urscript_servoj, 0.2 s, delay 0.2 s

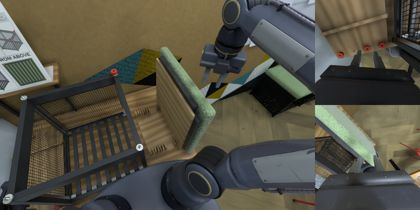R joints -17 -16 -14 102 -24 93 42, 289 -328 526, 3 0 -100, -64 -77 -2, 36. L joints 48 34 -15 116 -6 14 -74, 233 490 119, 0 -1 -100, -33 -94 1, 36. Torso joints 578. Base. Camera 38 -27 881, 53 -22 -82, -38 -92 0
servoj([-0.2966, -0.2805, -0.2408, 1.7796, -0.4206, 1.6211, 0.7325]) # right
rq_move(172) # right
servoj([0.8433, 0.5885, -0.2619, 2.0165, -0.0971, 0.2527, -1.2870]) # left
rq_move(171) # left
set_torso([0.578])
set_base([0.000, 0.000, 0.0000])

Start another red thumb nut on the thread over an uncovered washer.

servoj([0.9608, 0.7544, -0.2171, 1.9628, -0.0380, 0.1198, -1.2486]) # left
